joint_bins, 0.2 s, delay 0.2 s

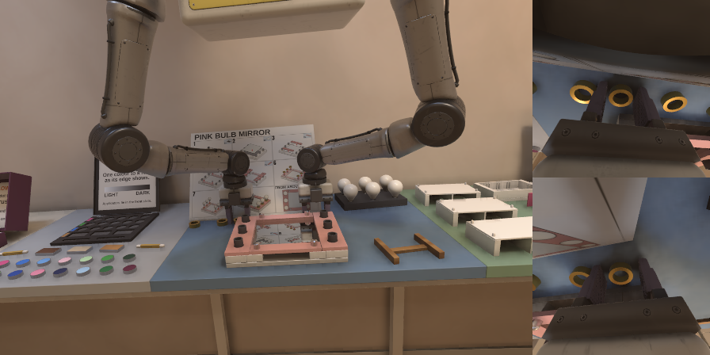R joints 5 21 -61 94 14 -77 59, 251 -83 15, 1 0 -100, 0 -100 0, 52. L joints -7 21 -41 97 12 -78 41, 260 149 15, 0 0 -100, -1 -100 0, 42. Torso joints 647. Base. Camera -645 -13 361, 97 7 -24, 6 -100 -8

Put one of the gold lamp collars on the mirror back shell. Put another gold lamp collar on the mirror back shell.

128 128 128 128 128 128 128 31 128 128 128 128 128 128 128 0 128 128 128 128
